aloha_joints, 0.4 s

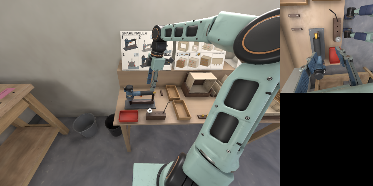R joints 40 32 66 92 -22 77 -77, 494 76 1071, -7 10 -99, -96 -26 5, 62. Torso joints 332. Base. Camera 2 137 1472, 72 1 -70, 2 -100 0
[0.705, 0.557, 1.144, 1.599, -0.389, 1.342, -1.352, 0.45, 0.332, 0.000, 0.000, 0.000]

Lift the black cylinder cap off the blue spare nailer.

[0.286, 0.598, 1.000, 1.422, -0.482, 1.389, -0.933, 0.45, 0.332, 0.000, 0.000, 0.000]
